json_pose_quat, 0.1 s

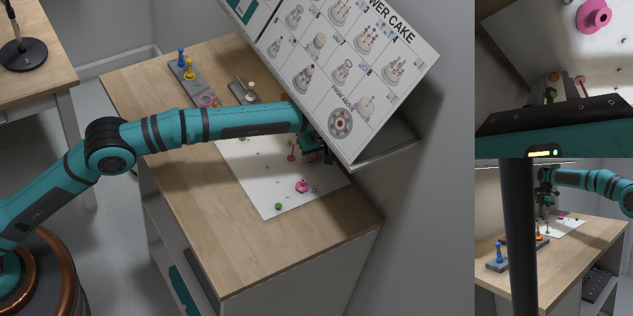R 985 -289 26, 2 14 -99, -99 15 0, 32. Camera 226 -1099 1415, 33 52 -79, 87 -48 4
{"arm": {"position": [0.985, -0.289, 0.026], "rotation": [0.053, -0.651, 0.756, 0.046], "gripper": 0.032}}

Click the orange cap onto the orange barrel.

{"arm": {"position": [0.985, -0.289, 0.025], "rotation": [0.055, -0.651, 0.756, 0.045]}}
